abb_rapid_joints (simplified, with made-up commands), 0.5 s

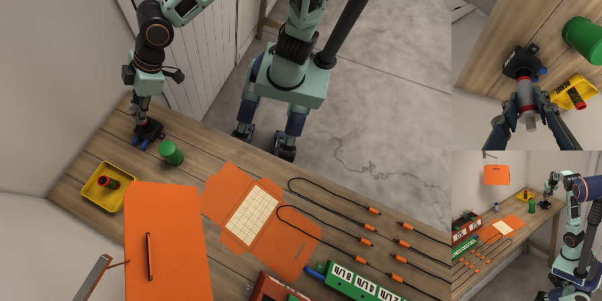R joints 14 9 -37 110 12 33 -9, 406 -403 119, 35 -37 -86, 74 68 0, 30. Torso joints 222. Base. Camera 632 -39 668, -32 -13 -94, -30 95 -3
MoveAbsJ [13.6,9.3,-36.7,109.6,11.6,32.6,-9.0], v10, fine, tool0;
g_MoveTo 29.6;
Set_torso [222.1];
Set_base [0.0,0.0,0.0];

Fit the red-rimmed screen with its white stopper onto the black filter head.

MoveAbsJ [14.6,10.6,-35.7,111.4,13.7,29.8,-10.9], v40, fine, tool0;
g_MoveTo 25.9;
Set_base [-0.1,0.0,0.0];
